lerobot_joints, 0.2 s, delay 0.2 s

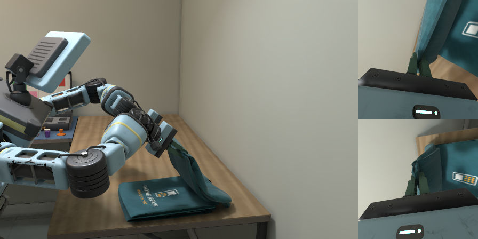R joints 122 36 -80 104 45 -75 -25, 669 -134 1026, 81 9 -58, -58 -6 -81, 8. L joints 138 19 -100 98 50 -80 1, 654 57 1029, 82 8 -57, -57 -5 -82, 8. Torso joints 351. Base. Camera 397 -1246 1425, 22 95 -24, 98 -22 3
{"right_j1.pos": 121.7, "right_j2.pos": 35.5, "right_j3.pos": -79.7, "right_j4.pos": 103.7, "right_j5.pos": 44.5, "right_j6.pos": -74.5, "right_j7.pos": -24.9, "right_grip.pos": 7, "left_j1.pos": 138.2, "left_j2.pos": 19.0, "left_j3.pos": -100.0, "left_j4.pos": 97.9, "left_j5.pos": 49.8, "left_j6.pos": -79.9, "left_j7.pos": 0.7, "left_grip.pos": 7, "t1.pos": 350.7, "forward.pos": 0.0, "left.pos": 0.0, "turn_left.pos": 0.0}

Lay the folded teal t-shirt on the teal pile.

{"right_j1.pos": 119.1, "right_j2.pos": 38.3, "right_j3.pos": -80.4, "right_j4.pos": 110.7, "right_j5.pos": 43.3, "right_j6.pos": -77.2, "right_j7.pos": -21.2, "right_grip.pos": 4, "left_j1.pos": 137.0, "left_j2.pos": 19.3, "left_j3.pos": -101.2, "left_j4.pos": 103.6, "left_j5.pos": 50.1, "left_j6.pos": -82.5, "left_j7.pos": 5.2, "left_grip.pos": 6, "t1.pos": 350.6, "forward.pos": 0.0, "left.pos": 0.1, "turn_left.pos": 0.0}
